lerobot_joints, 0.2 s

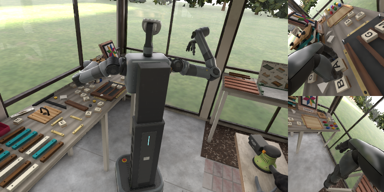R joints -26 73 70 125 93 -98 15, 362 -486 1296, 0 0 -100, 100 0 0, 96, tips 17 -13 122, 29 106 123, 6 107 125, -18 107 121. L joints 20 58 -24 94 66 -53 -10, 609 344 931, 0 1 -100, -87 50 1, 35, tips 16 -21 123, 26 -73 124, 6 -73 124, -14 -42 56. Torso joints 745. Base. Camera -1075 324 1744, 83 -24 -51, -23 -97 8
{"right_j1.pos": -26.5, "right_j2.pos": 72.8, "right_j3.pos": 69.9, "right_j4.pos": 125.4, "right_j5.pos": 93.0, "right_j6.pos": -98.0, "right_j7.pos": 15.2, "right_grip.pos": 100, "right_thumb_x.pos": 16.8, "right_thumb_y.pos": -12.7, "right_thumb_z.pos": 121.9, "right_index_x.pos": 29.1, "right_index_y.pos": 106.0, "right_index_z.pos": 123.5, "right_middle_x.pos": 5.6, "right_middle_y.pos": 107.0, "right_middle_z.pos": 124.6, "right_ring_x.pos": -18.0, "right_ring_y.pos": 106.8, "right_ring_z.pos": 121.1, "left_j1.pos": 19.5, "left_j2.pos": 58.2, "left_j3.pos": -24.1, "left_j4.pos": 94.4, "left_j5.pos": 66.4, "left_j6.pos": -53.4, "left_j7.pos": -9.8, "left_grip.pos": 36, "left_thumb_x.pos": 16.2, "left_thumb_y.pos": -21.4, "left_thumb_z.pos": 123.4, "left_index_x.pos": 25.9, "left_index_y.pos": -72.6, "left_index_z.pos": 124.3, "left_middle_x.pos": 5.6, "left_middle_y.pos": -72.5, "left_middle_z.pos": 124.4, "left_ring_x.pos": -13.5, "left_ring_y.pos": -42.3, "left_ring_z.pos": 56.2, "t1.pos": 745.0, "forward.pos": 0.0, "left.pos": 0.0, "turn_left.pos": 0.0}

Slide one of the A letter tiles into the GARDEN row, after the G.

{"right_j1.pos": -26.5, "right_j2.pos": 72.8, "right_j3.pos": 69.8, "right_j4.pos": 125.4, "right_j5.pos": 93.0, "right_j6.pos": -98.0, "right_j7.pos": 15.2, "right_grip.pos": 100, "right_thumb_x.pos": 16.8, "right_thumb_y.pos": -12.7, "right_thumb_z.pos": 121.9, "right_index_x.pos": 29.1, "right_index_y.pos": 105.9, "right_index_z.pos": 123.5, "right_middle_x.pos": 5.6, "right_middle_y.pos": 107.0, "right_middle_z.pos": 124.6, "right_ring_x.pos": -18.0, "right_ring_y.pos": 106.8, "right_ring_z.pos": 121.1, "left_j1.pos": 22.9, "left_j2.pos": 53.7, "left_j3.pos": -28.4, "left_j4.pos": 95.9, "left_j5.pos": 60.0, "left_j6.pos": -54.5, "left_j7.pos": -4.0, "left_grip.pos": 21, "left_thumb_x.pos": 18.3, "left_thumb_y.pos": -40.2, "left_thumb_z.pos": 118.7, "left_index_x.pos": 24.9, "left_index_y.pos": -63.0, "left_index_z.pos": 122.4, "left_middle_x.pos": 5.6, "left_middle_y.pos": -62.6, "left_middle_z.pos": 121.5, "left_ring_x.pos": -13.4, "left_ring_y.pos": -42.3, "left_ring_z.pos": 56.1, "t1.pos": 745.0, "forward.pos": -0.2, "left.pos": 0.0, "turn_left.pos": 0.0}
